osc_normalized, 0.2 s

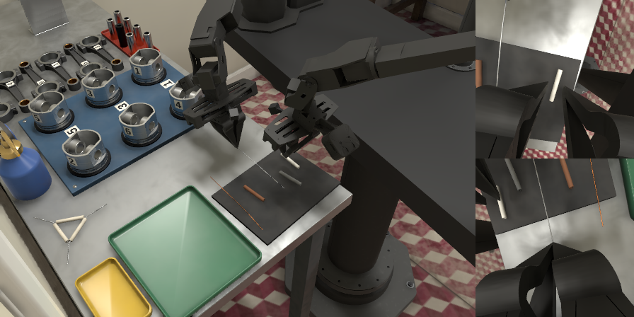R 416 -35 42, -6 29 -96, 99 16 -2, 0. L 334 46 38, 4 -17 -98, -99 -16 -1, 20. Camera 714 523 659, -33 -60 -72, -86 51 -4

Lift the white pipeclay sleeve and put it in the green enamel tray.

[-0.002, -0.206, 0.102, 0.027, -0.001, -0.190, 1.00, -0.008, -0.008, -0.083, 0.000, 0.011, -0.025, 0.48]
